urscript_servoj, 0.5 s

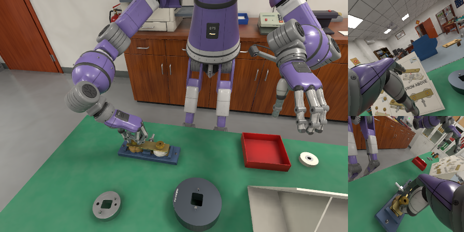R joints 74 33 -53 53 94 -85 -98, 523 -212 62, 1 0 -100, -26 97 0, 19, tips 16 29 124, 24 64 125, 6 62 125, -10 43 56. L joints 42 42 -28 127 2 -78 57, 530 218 227, 43 2 -90, -88 -22 -42, 96, tips 15 12 123, 21 -106 124, 4 -106 125, -13 -107 122. Torso joints 468. Base. Camera 912 40 534, -74 -20 -65, -22 97 -5
servoj([1.2917, 0.5742, -0.9232, 0.9172, 1.6450, -1.4857, -1.7055]) # right
rq_move(205) # right
set_thumb([0.016, 0.029, 0.124]) # right
set_index([0.024, 0.064, 0.125]) # right
set_middle([0.006, 0.062, 0.125]) # right
set_ring([-0.010, 0.043, 0.056]) # right
servoj([0.7298, 0.7333, -0.4810, 2.2224, 0.0433, -1.3623, 0.9908]) # left
rq_move(0) # left
set_thumb([0.015, 0.012, 0.123]) # left
set_index([0.021, -0.106, 0.124]) # left
set_middle([0.004, -0.106, 0.125]) # left
set_ring([-0.013, -0.107, 0.122]) # left
set_torso([0.468])
set_base([0.000, 0.000, 0.0000])

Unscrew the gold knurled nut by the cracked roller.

servoj([1.3849, 0.4638, -0.9791, 0.7062, 1.6062, -1.6445, -1.9880]) # right
rq_move(244) # right
set_thumb([0.016, 0.044, 0.120]) # right
set_index([0.023, 0.055, 0.123]) # right
set_middle([0.006, 0.054, 0.122]) # right
set_ring([-0.010, 0.042, 0.056]) # right
servoj([0.7299, 0.7338, -0.4802, 2.2222, 0.0450, -1.3611, 0.9908]) # left
